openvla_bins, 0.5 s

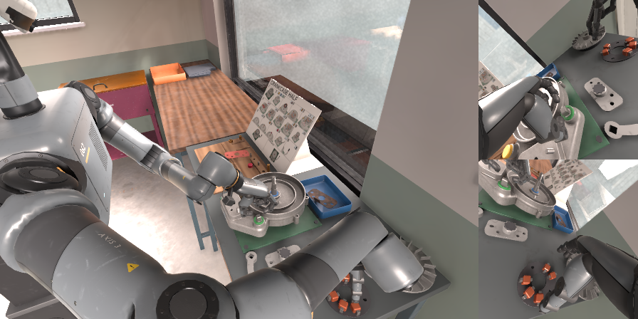R 271 270 622, 8 82 56, 23 -56 79, 96, tips 17 -13 122, 29 106 123, 6 107 125, -13 40 66. L 55 161 787, 7 82 57, -94 25 -24, 16, tips 17 -24 108, 26 -69 109, 6 -44 74, -13 -40 66. Base. Camera 702, -8 -81 -58

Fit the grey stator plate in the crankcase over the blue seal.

128 128 128 128 128 128 255 128 128 128 128 128 128 128 128 128 128 128 128 127 125 126 128 128 128 43 128 128 128 128 128 128 128 128 128 128 128 128 128 128 128
